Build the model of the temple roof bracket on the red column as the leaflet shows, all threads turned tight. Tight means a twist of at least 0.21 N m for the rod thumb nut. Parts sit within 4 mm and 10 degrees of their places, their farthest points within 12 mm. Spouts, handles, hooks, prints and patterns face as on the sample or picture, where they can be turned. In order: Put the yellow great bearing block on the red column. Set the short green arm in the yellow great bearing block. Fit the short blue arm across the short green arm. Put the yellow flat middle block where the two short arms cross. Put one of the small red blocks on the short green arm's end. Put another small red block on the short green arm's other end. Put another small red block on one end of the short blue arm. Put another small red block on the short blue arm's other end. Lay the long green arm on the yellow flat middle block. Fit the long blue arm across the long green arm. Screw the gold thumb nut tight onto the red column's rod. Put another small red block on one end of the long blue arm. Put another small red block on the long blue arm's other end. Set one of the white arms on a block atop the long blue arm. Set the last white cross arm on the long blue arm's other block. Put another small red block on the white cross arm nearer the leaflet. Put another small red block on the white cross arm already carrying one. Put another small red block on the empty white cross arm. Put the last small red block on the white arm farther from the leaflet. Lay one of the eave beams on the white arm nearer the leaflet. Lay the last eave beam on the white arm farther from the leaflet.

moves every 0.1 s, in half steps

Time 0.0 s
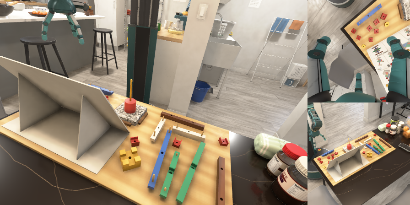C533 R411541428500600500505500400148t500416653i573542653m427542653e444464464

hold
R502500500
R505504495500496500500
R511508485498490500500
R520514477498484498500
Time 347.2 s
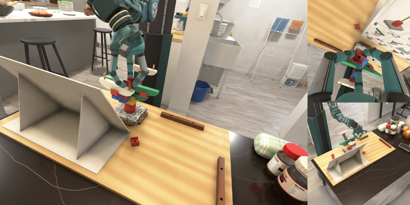C533 R489554358509600502410507543025t500482650i519511651m481511651e493505425

R498526502502504500500
R496528503502504500500
R496524503
Ri485493493m516492492
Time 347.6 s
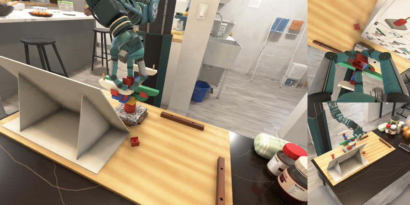C533 R489558358509600502411507545015t500485649i513508649m486508649e493505426

R498502500t500505498i490494495m511494495
R498498502
R498494502
R498492502i491495495m510494495
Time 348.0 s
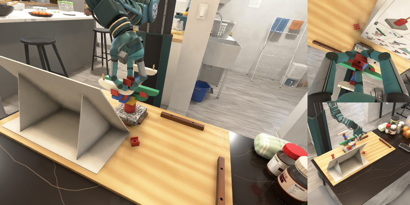C533 R489557358509600502411507545014t500486649i513508650m486508650e493506426

R498492500t500502499i492495496m509495495
Rt500498501i496498498m504498498
hold
hold
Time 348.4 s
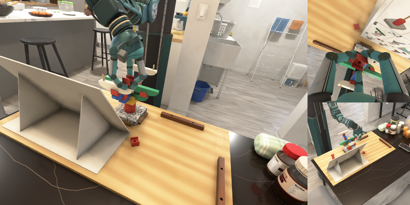C533 R489557358509600502411507546014t500485649i513508650m486508650e493506426

Ri497498499
Rt500497502i499500500m501499500
R500498502
Rt500496501i501500500m499500500
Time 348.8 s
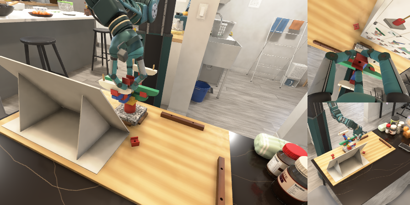C533 R489556359509600502411507546017t500482651i514508650m486508651e493505426

R500498502i501501501
hold
Rt500499501i504502502m497502502
Rt500495502i508505502m492505503
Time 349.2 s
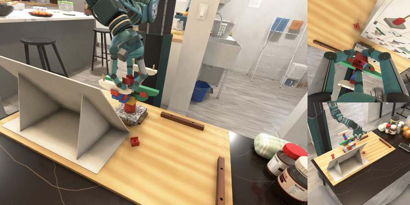C533 R489556359509600502411507546022t500480651i517510652m483510652e493506426

Rt500492502i510506502m490506502
Ri506504501m494504501
Rm498501500
Ri500500499m500500499
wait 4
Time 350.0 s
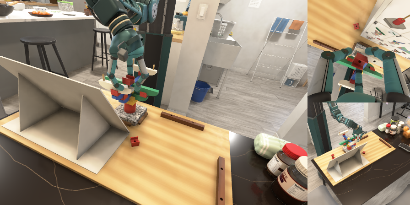C533 R489556359509600502411507546038t500472653i524514652m476514652e493506426

hold
hold
R500502500
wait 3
R500490500499496504500
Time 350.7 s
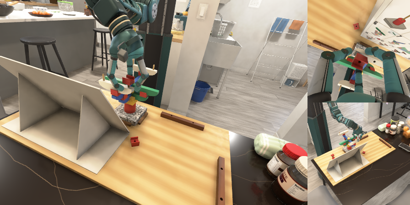C533 R489556359509600502411507545038t500472653i524514652m476514652e493506426

R500480500498492511500
R498474502496490513500
R498476502496490511500
R500484500497492507500
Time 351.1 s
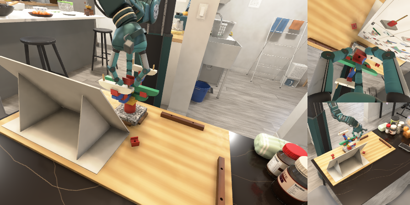C533 R488551359501600500408501539038t500472653i524514652m476514652e494506427

hold
hold
hold
Rt500504499i498499500m502499500
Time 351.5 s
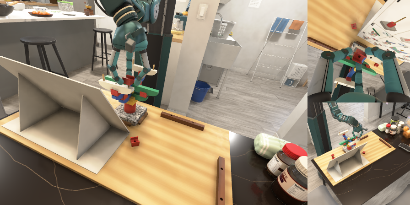C533 R488551359500600500408500538038t500472653i524514652m476514652e494506426

Rt500506499i496498500m504498500
hold
Rt500504500i496498500m504498500
Rt500501500i499499500m501499500
Rt500503498i494496497m506496497
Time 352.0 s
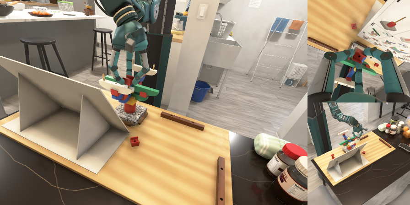C533 R488551359500600500408500538028t500480651i520511652m480512652e494506426

Rt500508496i488493494m512493494
Rt500510495i484491492m516491492
hold
hold
R500504502498500498500t500507497
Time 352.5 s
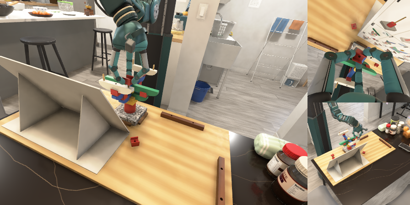C533 R488551359500600500408500538025t500482650i519511652m480511652e494506426

R502508502497502496500
R502512502
R500514502
R498514500
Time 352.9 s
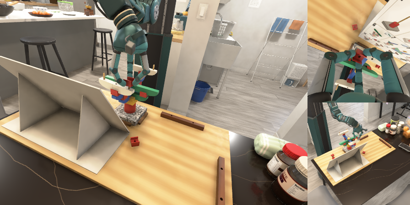C533 R489553359502600498408503539025t500482650i519511652m481511652e494506427

R498516500500502500500
R496518501
R496520503
R496520503
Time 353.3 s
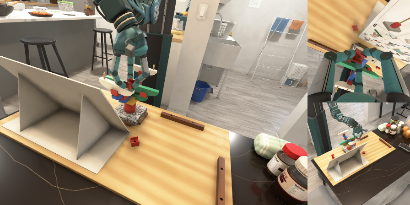C533 R489555358502600498408503540025t500482650i519511651m481511651e495507428

R496522503
R496524503502502500500
R496522503
R496518503
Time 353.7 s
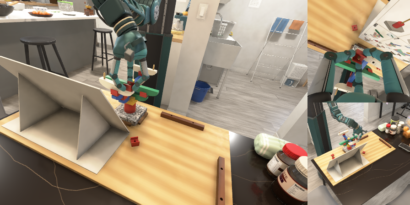C533 R489557358503600498409503540025t500482650i519511651m481511651e495507428

hold
R496508503
R496504503
R496498503
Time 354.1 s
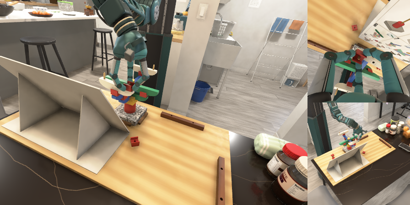C533 R489557359502600498409503541025t500482650i519511651m481511651e495507428

R496496503
R496496503
hold
hold
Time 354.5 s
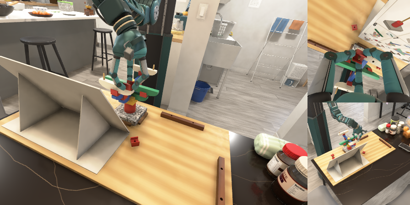C533 R489556359503600499409503541025t500482650i519511652m481511652e495507428

hold
Rt500505498i488494495m512494495
Rt500502499i496498498m504498498
Rt500499500i501500500m499500500
Rt500499500
Rt500498500i501501500m499501500
Rt500498500i502501500m498501500
Rt500498500
hold
Rt500499500
Rt500497501
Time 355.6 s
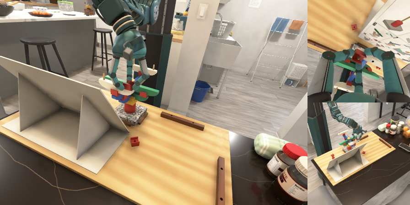C533 R488556359502600499409503541033t500478650i522513652m477513652e494507428

Rt500496501i501501500m499500500
Rt500496501
Rt500497501
R500496500t500496501i503502500m497502500
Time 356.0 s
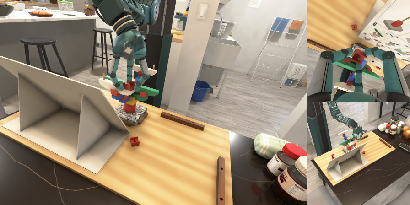C533 R488556359502600499409503541037t500473652i523513652m477513652e495507428

R500476500
R499454504500502500500
R488446525500512500500t500499500
R476454554500524500500t500499500
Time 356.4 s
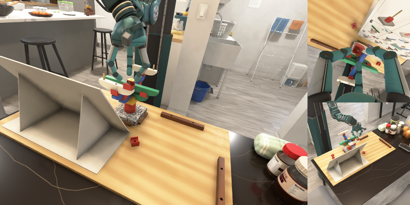C533 R487548362502600498411503545043t500470652i526515652m474515652e494507429

R461476583502536500500
R448496600502548500500
R439514605502558500500
R432524601502562502500
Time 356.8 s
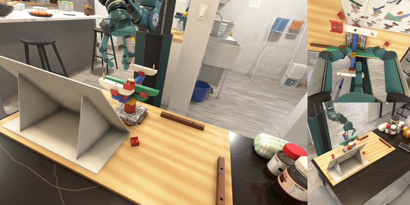C533 R476547382502600498432503573044t500470652i526515652m474515652e496514445

R426534592504566501500
R418538583504570501500
R410540572502572502500
R404542563502572502500
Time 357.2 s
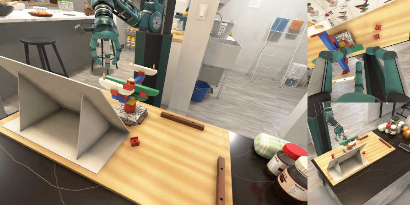C533 R459555398502600499475501597044t500470652i526515652m474515652e499518458

R400552552502570502500
R402562539502566502500
R405576524502558502500
R415584514501548504500
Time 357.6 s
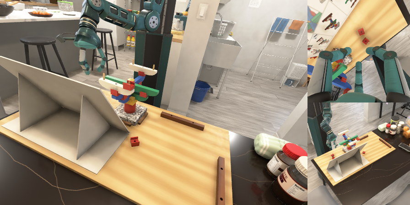C533 R440568406502600500519500598044t500470652i526515652m474515652e497518460

R436594506501534504500
R458602502500520502500
R479594498500508502500
R493580497
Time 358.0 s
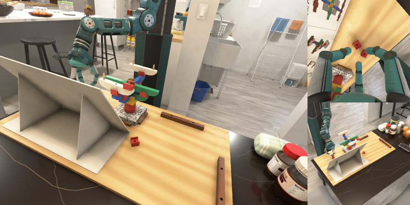C533 R432587406501600500532500595044t500470652i526515652m474515652e492516458

R499560496
R500542498500500502500
R500520498
hold
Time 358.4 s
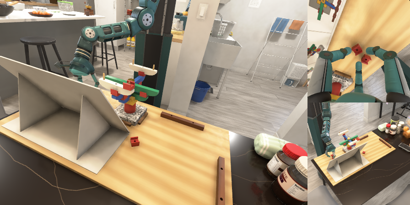C533 R432595406501600500532500595044t500470652i526515652m474515652e490516456

hold
hold
R504518497
R504534497
R504538497
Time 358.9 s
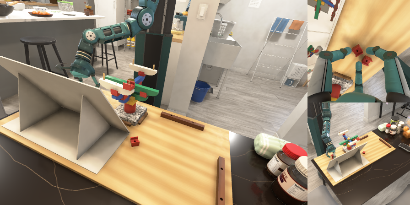C533 R432598406500600500532500595044t500470652i526515652m474515652e489515456

R500532498498500502500
R500526498
R502520500
R502514500
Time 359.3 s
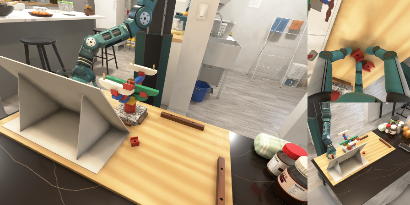C533 R432604406500600499532501595044t500470652i526515652m474515652e487514454

R500510500
hold
hold
hold
Rt500502500i498499500m502499500
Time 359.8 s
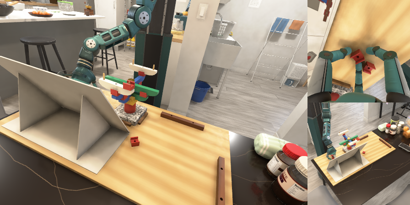C533 R432605405499600499532501595044t500470652i526515652m474515652e486514454

Rt500508500i494496500m507496500
Rt500501500i499499500m501499500
Rt500505498i493496497m507496497
Rt500504500i497499500m503498500
